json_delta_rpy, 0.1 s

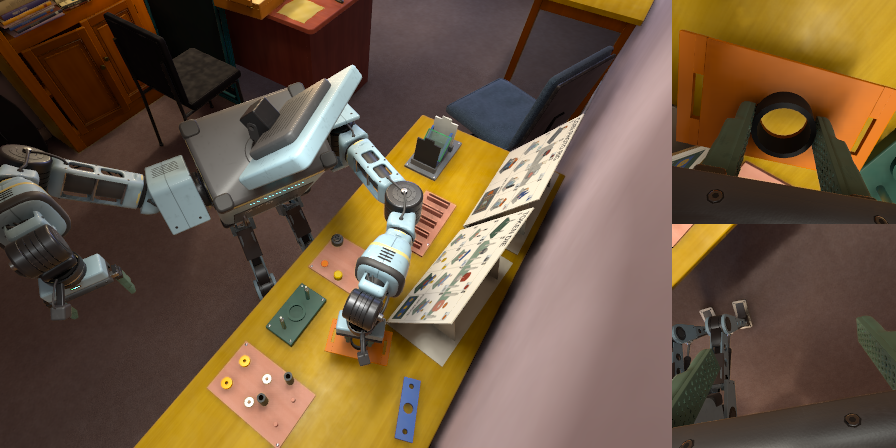R 318 -467 333, 0 0 -100, 0 -100 0, 110. L 603 15 108, 0 0 -100, -65 -76 0, 45. Base. Camera 859 -180 1112, -50 26 -83, 48 88 -1

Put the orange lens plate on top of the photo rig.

{"left": {"position": {"x": -1.6, "y": 4.6, "z": 22.4}, "rotation": {"roll": 0.0, "pitch": -0.1, "yaw": 0.5}, "grip": 0.36}}
